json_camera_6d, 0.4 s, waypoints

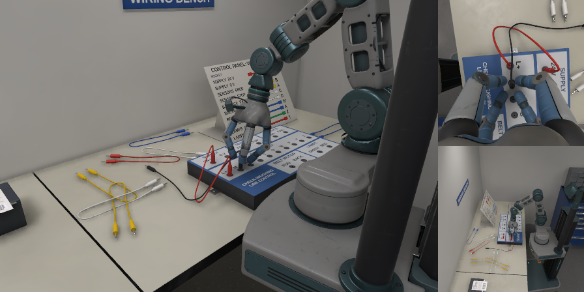R 67 27 942, -23 95 23, 9 -22 97, 27, tips 0 -24 158, 24 0 158, 0 23 157, -22 0 157. Base. Camera 1317, 0 -91 -41
{"arm": {"position": [0.067, 0.027, 0.942], "rotation": [-0.970, -0.240, 0.038, 0.092, -0.217, 0.972], "gripper": 0.027, "thumb": [0.000, -0.024, 0.158], "index": [0.024, 0.000, 0.158], "middle": [0.000, 0.023, 0.157], "ring": [-0.022, 0.000, 0.157]}, "base": [0.000, 0.000, 0.000]}

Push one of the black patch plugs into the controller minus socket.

{"arm": {"position": [0.062, 0.025, 0.938], "rotation": [-0.992, -0.054, 0.110, 0.123, -0.399, 0.908], "gripper": 0.014, "thumb": [0.000, -0.016, 0.158], "index": [0.016, 0.000, 0.157], "middle": [0.000, 0.015, 0.157], "ring": [-0.014, 0.000, 0.157]}, "base": [0.000, 0.000, 0.000]}
